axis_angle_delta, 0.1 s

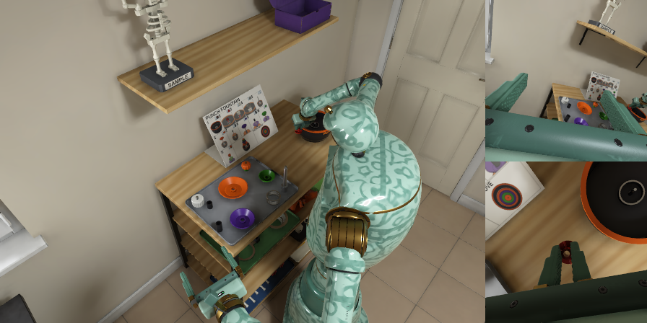R 276 -622 155, 24 -34 -91, -84 -54 -2, 15. L 382 422 499, 70 -71 -7, -69 -70 16, 110. Base. Camera 138 807 1289, 22 -68 -70, -96 -27 -4

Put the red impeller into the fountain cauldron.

right position: -2.6 -5.0 0.8; rotation: -0.04 0.02 -1.00 6.2; gripper: 1.0
left position: 0.0 0.0 0.0
base: 0.0 0.0 0.0
